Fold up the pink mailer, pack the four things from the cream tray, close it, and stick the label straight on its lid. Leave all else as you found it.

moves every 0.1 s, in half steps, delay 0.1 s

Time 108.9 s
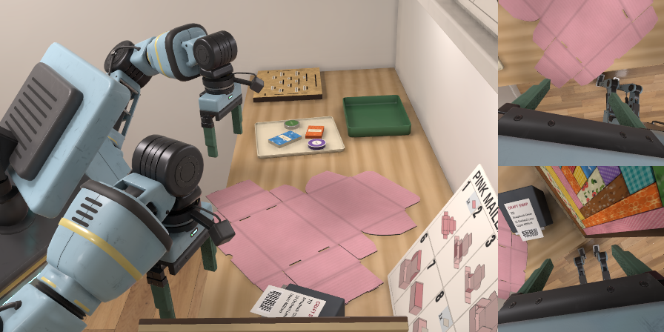C529 R470642403500600501456501410110e421620354 L480641525500600499456499410110e421605573

hold
R500494500 L500494500
R499482502e498484503 L499482502e504492505
R497464501e495468504 L499466502e507482507
R499452502e493456507 L500454500e508470506
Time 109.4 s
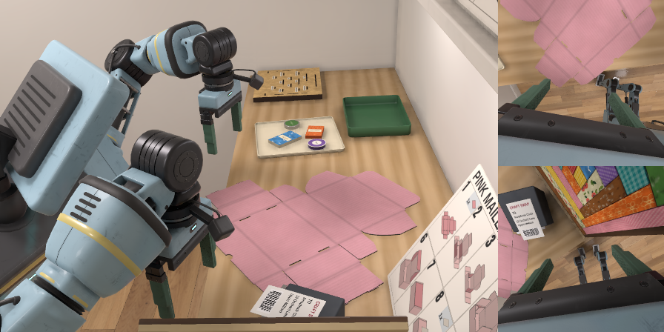C529 R470637403500600501456501410110e420616355 L480637526500600499456499410110e422603574

R500450500e493454510 L498450499e506466502
R500456500498500499500e496458507 L500456500e503468502
R500460500e494462506 L500460500e503468502
R500462500e495462504 L501462498e503468502
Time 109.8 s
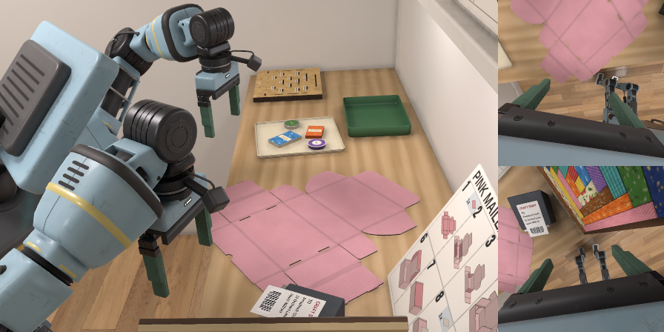C529 R470627403500600500456500410110e419607357 L479627526500600499456499410110e423596574

R500464500e495464504 L501464498e502468504
R500464500e495464504 L500464500e502468504
R503464499e495462504 L500462500e503466502
R503470499502500501500e496466502 L501470498e505470503
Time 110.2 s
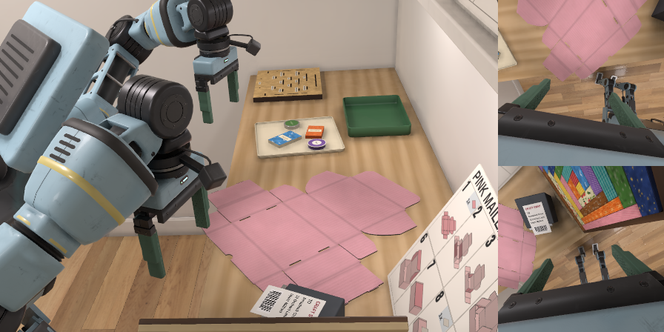C529 R470619403500600500456500410110e418598358 L479619525500600499456499410110e424588574

Re498478499 L503484499e507482504
R501498498 Le505496503
hold
hold
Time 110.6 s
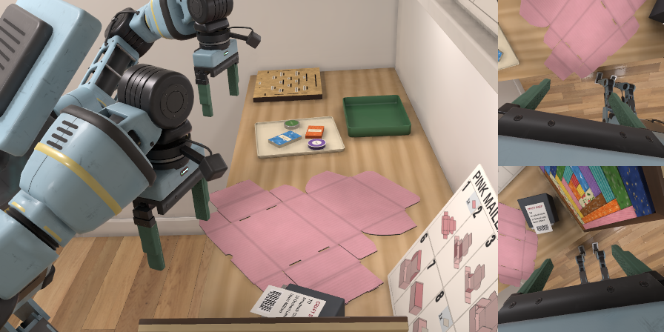C529 R471618403500600501456501410110e417596358 L480617525500600499456499410110e425586575

hold
hold
B500501501
B500503502
B500507504
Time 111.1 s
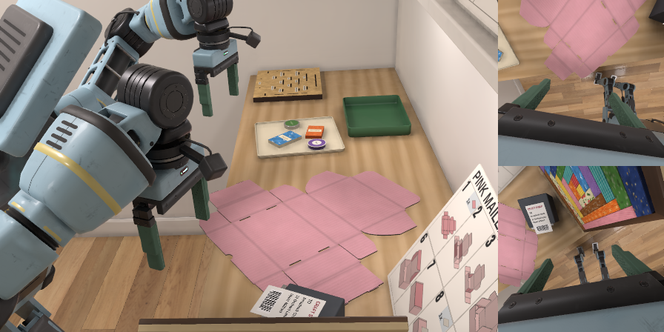C529 R471617403500600501456501410110e418596358 L480617525500600499456499410110e425586575

B500511506
B499514508
B499517510
B499520512
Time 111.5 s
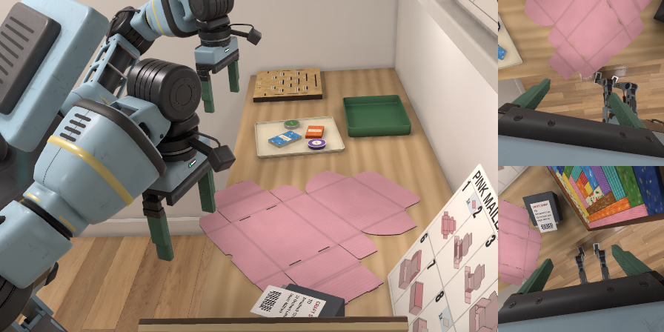C529 R474617410500600501458501409110e422596365 L480617533500600499458499409110e424586582

L500500500 B500524514
B499527515
B499529516
B499530518
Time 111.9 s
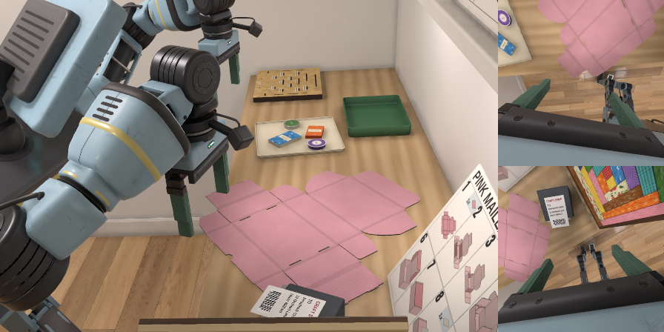C529 R480617424500600501462501408110e431596378 L481617547500600499462499408110e423586595

B499532520
B498535521
B498537521
B499538521
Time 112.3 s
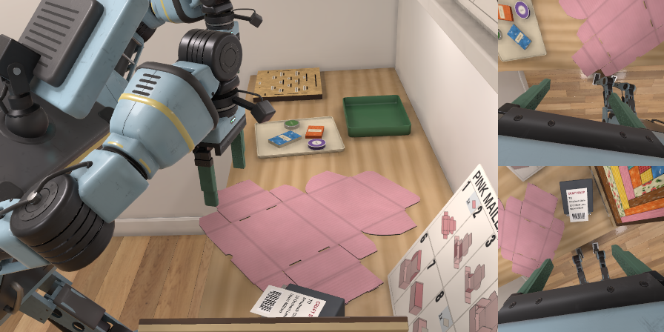C529 R487617445500600501468501405110e441596397 L481617568500600499468499405110e420586613

B499538522
B498539523
B498539523
B498539523
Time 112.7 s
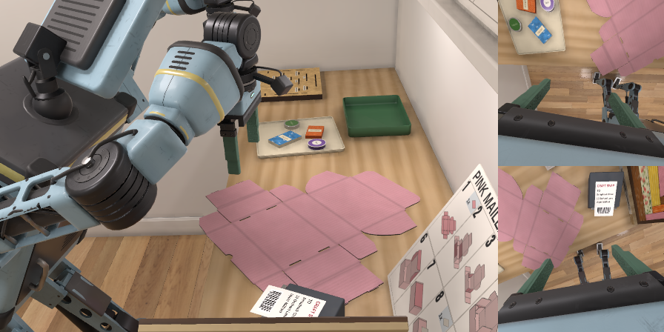C529 R494617469500600501474501403110e452596418 L480617591500600499474499403110e416586632

B498539523
B499539523
B499537522
B499536521
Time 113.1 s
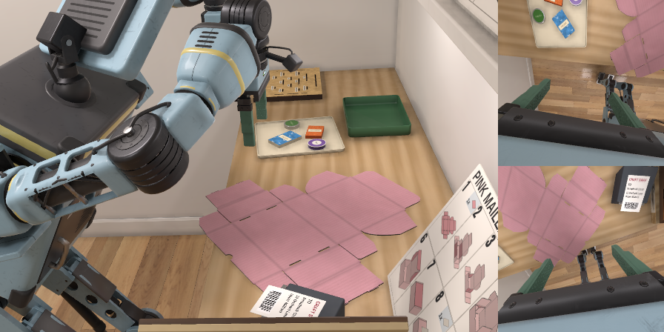C529 R499617494500600501481501402110e460596440 L477617615500600499481499402110e410586651

B498534520
B498533519
B499531518
B499528516
